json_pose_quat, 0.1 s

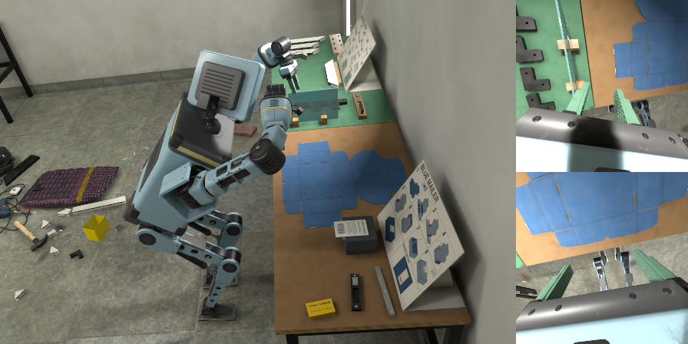R 432 13 224, 0 0 -100, 0 -100 0, 110. L 510 389 230, 24 -24 -94, -33 -93 16, 45. Base. Camera 488 -1554 1326, -9 78 -63, 99 1 -12
{"right": {"position": [0.432, 0.013, 0.224], "rotation": [0.000, 1.000, 0.000, 0.000], "gripper": 0.110}, "left": {"position": [0.510, 0.389, 0.230], "rotation": [0.104, 0.973, -0.154, 0.137], "gripper": 0.045}, "base": [0.000, 0.000, 0.000]}

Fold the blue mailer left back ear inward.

{"left": {"position": [0.538, 0.353, 0.215], "rotation": [0.036, 0.984, -0.139, 0.106], "gripper": 0.034}}
